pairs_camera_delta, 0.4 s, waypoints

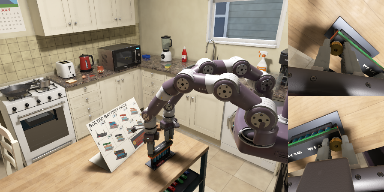R 149 249 1213, 6 92 39, 83 -27 49, 25. L 40 296 1118, 6 92 39, 28 -39 88, 25. Base. Camera 831, -5 -92 -40

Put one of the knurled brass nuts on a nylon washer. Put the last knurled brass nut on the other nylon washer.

R: position x=+0 y=+1 z=+0 rotation rx=-2.3 ry=-35.2 rz=-15.1 grip=+14 | L: position x=+0 y=+1 z=+0 rotation rx=-2.1 ry=-35.1 rz=-15.4 grip=+14 | base forward=+0 left=+0 turn_left=+0.0
